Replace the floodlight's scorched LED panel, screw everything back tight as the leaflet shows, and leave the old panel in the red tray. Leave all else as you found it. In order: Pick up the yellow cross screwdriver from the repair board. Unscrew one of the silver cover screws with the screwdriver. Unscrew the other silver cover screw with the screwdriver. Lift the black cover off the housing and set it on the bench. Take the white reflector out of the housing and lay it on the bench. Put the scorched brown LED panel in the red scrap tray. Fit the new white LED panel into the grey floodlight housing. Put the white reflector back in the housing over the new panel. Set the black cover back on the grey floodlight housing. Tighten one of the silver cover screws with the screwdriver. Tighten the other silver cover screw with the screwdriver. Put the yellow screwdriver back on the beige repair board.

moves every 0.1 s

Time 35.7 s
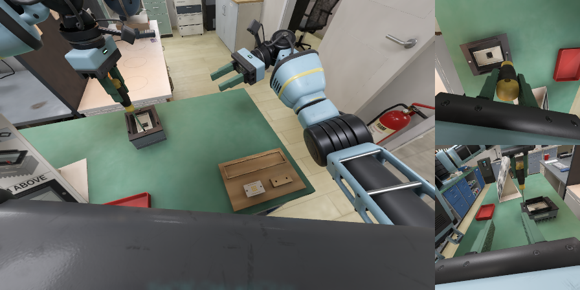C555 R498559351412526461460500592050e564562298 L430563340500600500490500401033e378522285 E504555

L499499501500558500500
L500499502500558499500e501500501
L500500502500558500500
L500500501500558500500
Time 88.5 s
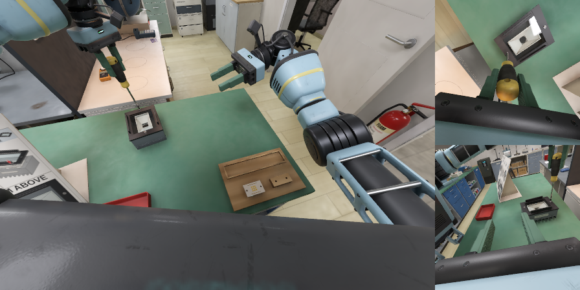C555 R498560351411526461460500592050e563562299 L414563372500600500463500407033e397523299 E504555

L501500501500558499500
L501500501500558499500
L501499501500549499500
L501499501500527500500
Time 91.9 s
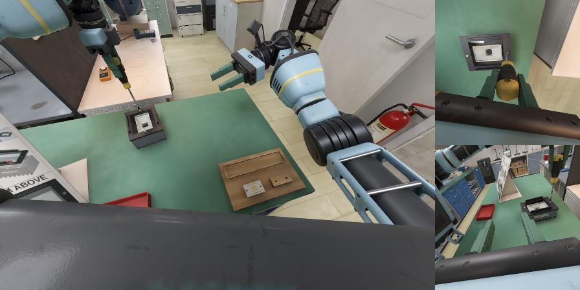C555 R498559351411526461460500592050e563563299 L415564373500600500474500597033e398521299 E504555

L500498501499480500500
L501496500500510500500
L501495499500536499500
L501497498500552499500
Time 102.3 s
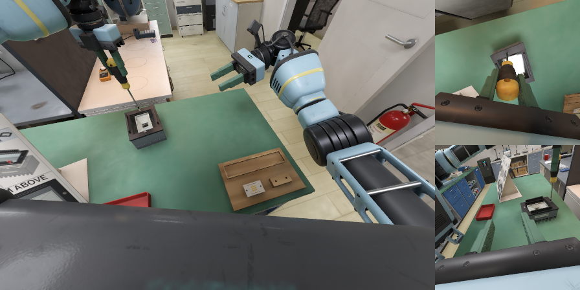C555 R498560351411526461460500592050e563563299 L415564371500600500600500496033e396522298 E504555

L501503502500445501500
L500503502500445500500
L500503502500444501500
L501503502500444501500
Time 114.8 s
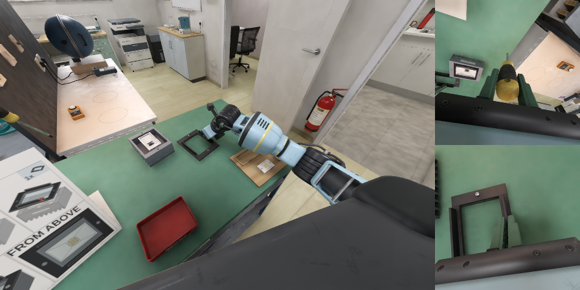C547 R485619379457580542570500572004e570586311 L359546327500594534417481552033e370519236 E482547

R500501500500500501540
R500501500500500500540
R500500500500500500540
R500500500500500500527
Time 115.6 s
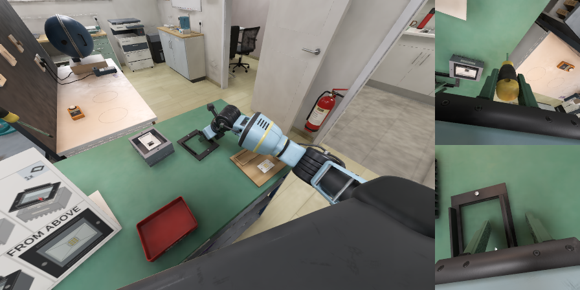C547 R485619379457580542570500572064e570586311 L359546327500594534417481552033e370519236 E482547

R500476500
R495463499
R485457496
R470464491
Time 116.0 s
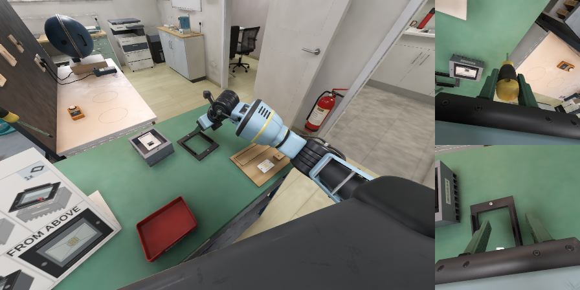C547 R481603378457580542570500572064e568581314 L359546327500594534417481552033e370519236 E482547

R456482487
R447497484
R444502483
R444502483
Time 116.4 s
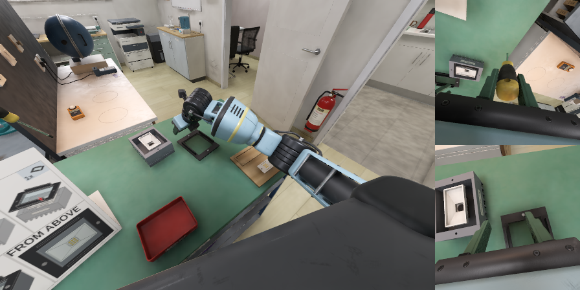C547 R458601371457580542570500572064e551578315 L359546327500594534417481552033e370519236 E482547

R445503483
R446502483
R447503484
R454502486
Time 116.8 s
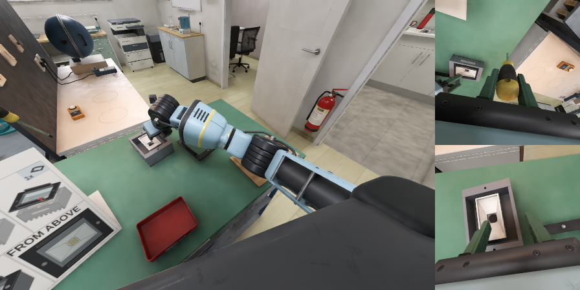C547 R437602365457580542570500572064e530573311 L359546327500594534417481552033e370518236 E482547

R464502488
R477501493e480488494
hold
R499500500
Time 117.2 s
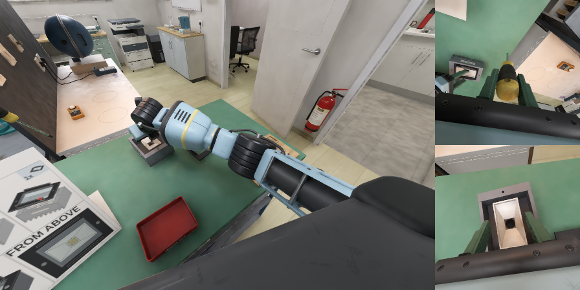C547 R426603362457580542570500571064e520568307 L359546327500594534417481552033e370518236 E482547

hold
R500500500
R500505500
R500515500
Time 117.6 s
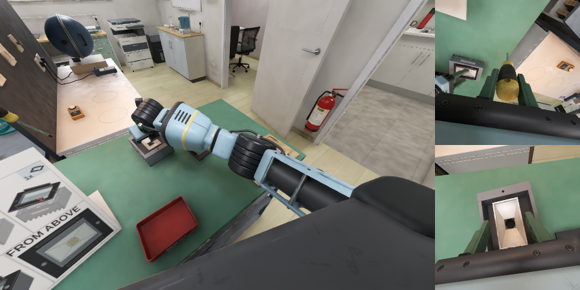C547 R426604362457580542570500572064e520568307 L359546327500594534417481552033e370518236 E482547

R500519500
R500515500
R500509500
hold
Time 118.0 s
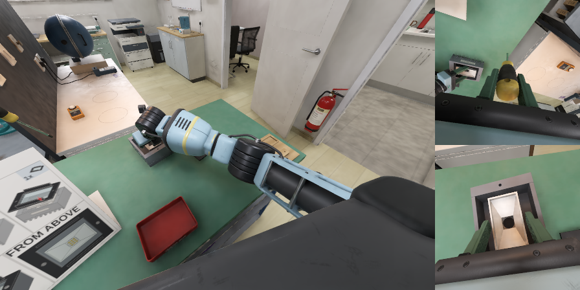C547 R426610362457580542570500572064e520571306 L359546327500594534417481552033e370518236 E482547

Re501497502
hold
hold
hold
R500500500500500500488
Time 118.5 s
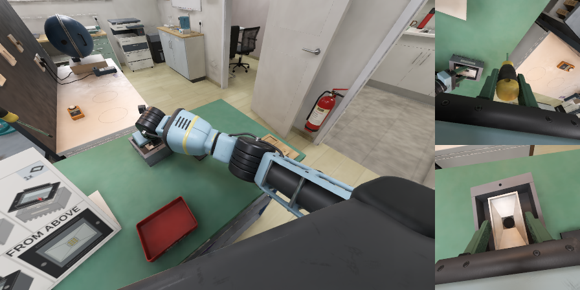C547 R426610362457580542570500572064e520570307 L359546327500594534417481552033e370518236 E482547

hold
hold
hold
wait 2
R500484500
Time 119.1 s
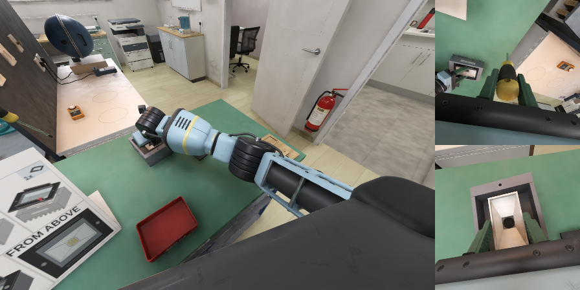C547 R426610362457580542570500572055e520570307 L359546327500594534417481552033e370518236 E482547

R502469498
R512463490
R523468481
R532481473
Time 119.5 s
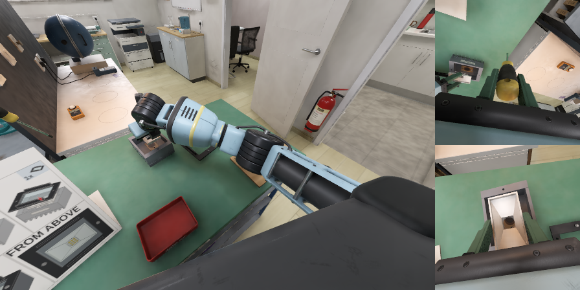C547 R431596357457579542570500572055e527568311 L359546327500594534417481552033e370518236 E482547

R538495467
R541502463
R542503462
R536513468
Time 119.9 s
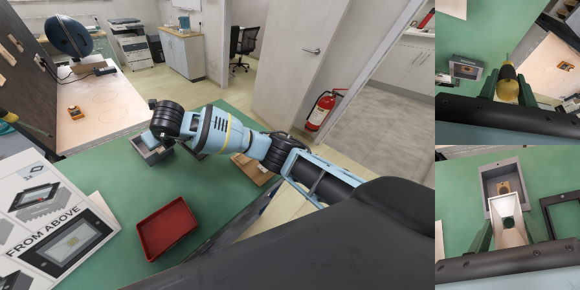C547 R448594342456579542570500572055e545576315 L359546327500594534417481552033e370518236 E482547

R527527476
R515537486
R505540495
R500535499
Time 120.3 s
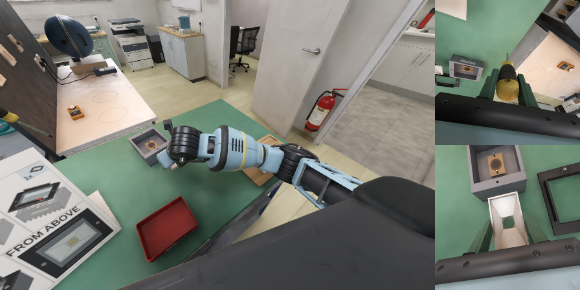C547 R455608335457580542570500572055e554585311 L359546327500594534417481552033e370518236 E482547

R500527499
R500518500
R500512500
R500506499
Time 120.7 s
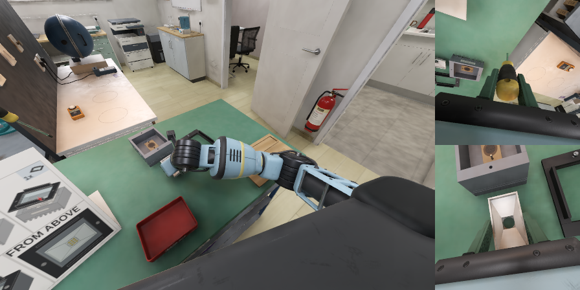C547 R455617335457580542570500572055e555589309 L359546327500594534417481552033e370518236 E482547

hold
R500500500
hold
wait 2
R500500500500500500510
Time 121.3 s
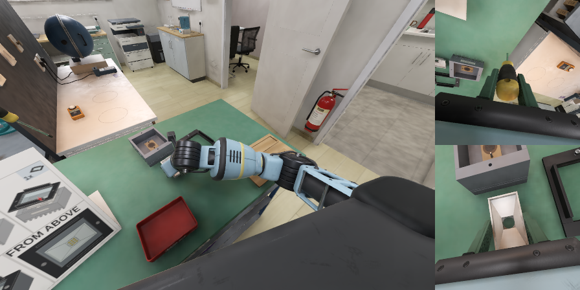C547 R455618335457580542570500572055e555589309 L359546327500594534417481552033e370518236 E482547

R500500500500500500508
hold
hold
R500494500
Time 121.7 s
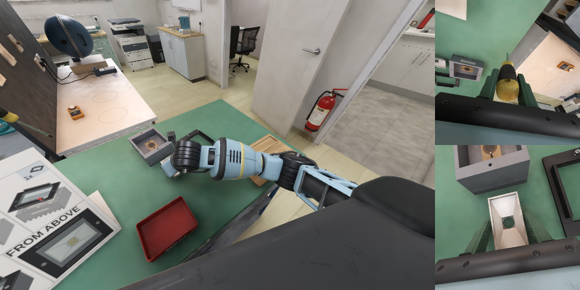C547 R455618335457580542570500572063e555589309 L359546327500594534417481552033e370518236 E482547

R500479500
R496465504
R486460513
R474468523
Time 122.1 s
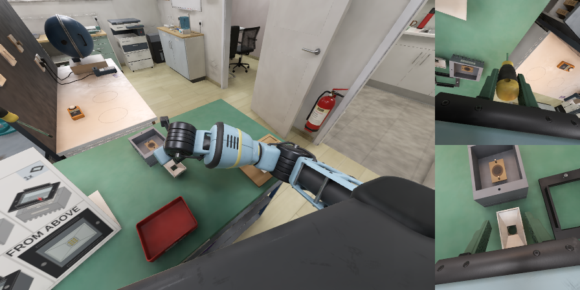C547 R451603339457580542570500572063e551583312 L359546327500594534417481552033e370518236 E482547

R463484533
R458498538
R460504537500500500500
R464504533
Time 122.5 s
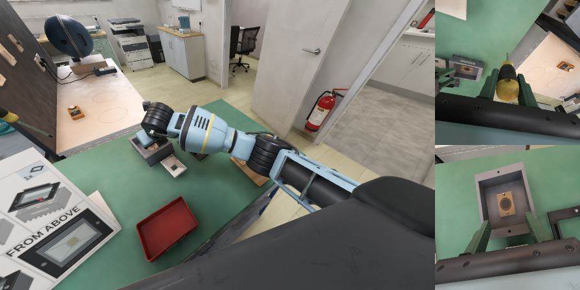C547 R434602355457581541570501572063e533574312 L359546327500594534417481552033e370518236 E482547

R470503528
R476502522501500500500
R486501513
hold
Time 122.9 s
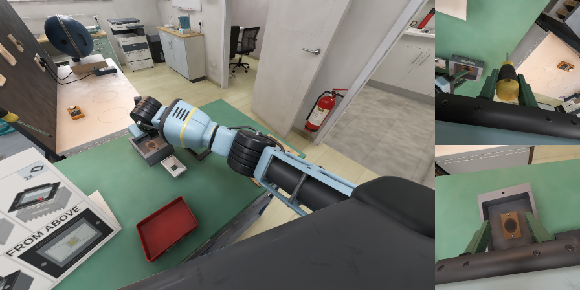C547 R426603362458581541570500572063e519566308 L359546327500594534417481552033e370518236 E482547

hold
hold
hold
hold
R500510499
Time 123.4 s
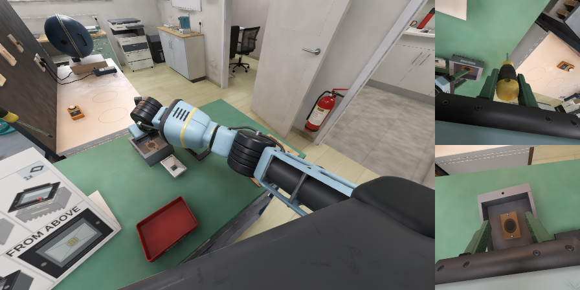C547 R426603362457580542570500572063e519566308 L359546327500594534417481552033e370518236 E482547

R500520499
R500524499
R500521500
R500517500
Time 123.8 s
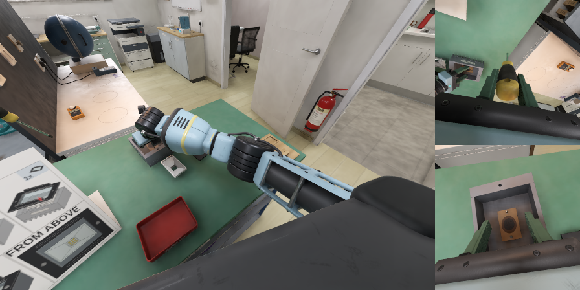C547 R426612362457580542570500572063e519570306 L359546327500594534417481552033e370518236 E482547

R500512500
R500506500
hold
hold
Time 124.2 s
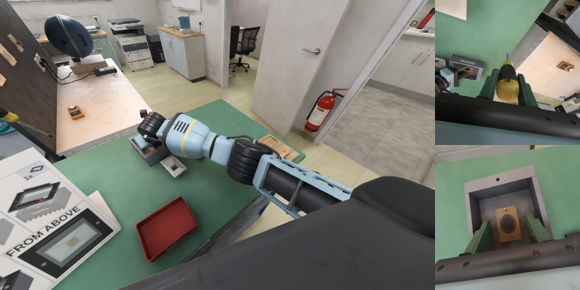C547 R426615362457580542570500572063e519571305 L359546327500594534417481552033e370518236 E482547

hold
R500500500500500500472
hold
hold
hold
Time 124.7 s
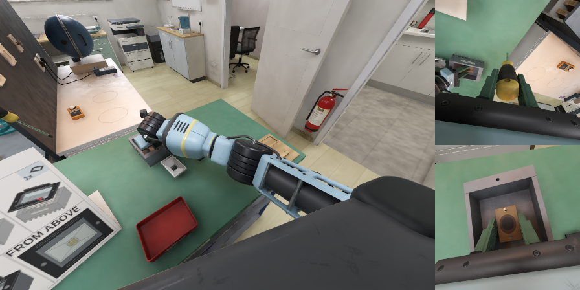C547 R426615362457580542570500572039e519571305 L359546327500594534417481552033e370518236 E482547

hold
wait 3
R500482500
R501465498500499500500
R507462485500496500500
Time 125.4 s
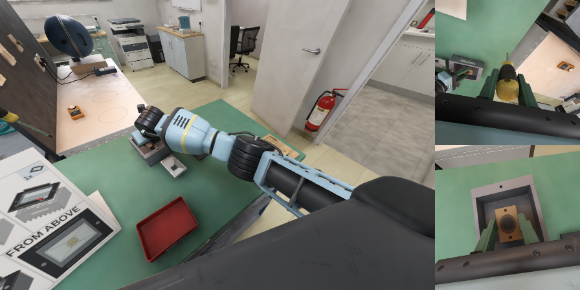C547 R426607362457580542569500572039e520568307 L359546327500594534417481552033e370518236 E482547

R514471468500492500500
R519484455500489500500
R522497447499487500500e535523506
R523506442499486500500
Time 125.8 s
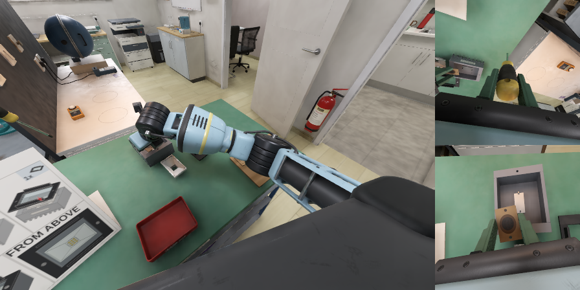C547 R433599344451580535558500582039e534574312 L359546327500594534417481552033e370518236 E482547

R524506440500485500500
R525506438500485499500
R525506438499485499500
R524506438499485500500
